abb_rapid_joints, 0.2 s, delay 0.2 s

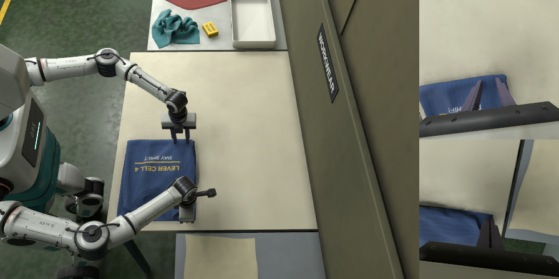R joints 85 23 -99 59 -88 78 41, 592 -193 17, 0 0 -100, -9 -100 0, 2. L joints 82 17 -88 58 84 -85 -54, 585 128 36, 0 0 -100, 100 -10 0, 39. Torso joints 341. Base. Camera 620 -653 1310, 5 52 -85, 99 -10 0
T_ROB_R: MoveAbsJ [85.0,23.5,-99.3,58.6,-88.1,77.9,40.7], vmax, fine, tool0;
T_ROB_R: g_MoveTo 2.5;
T_ROB_L: MoveAbsJ [81.7,16.8,-88.3,58.3,83.8,-85.3,-54.1], vmax, fine, tool0;
T_ROB_L: g_MoveTo 38.7;
Set_torso [341.0];
Set_base [0.0,0.0,0.0];

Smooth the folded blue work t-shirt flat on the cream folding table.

T_ROB_R: MoveAbsJ [85.0,23.5,-99.3,58.5,-88.2,78.0,40.7], vmax, fine, tool0;
T_ROB_R: g_MoveTo 6.2;
T_ROB_L: MoveAbsJ [81.5,16.4,-89.7,57.4,84.4,-84.0,-54.4], vmax, fine, tool0;
Set_torso [339.8];
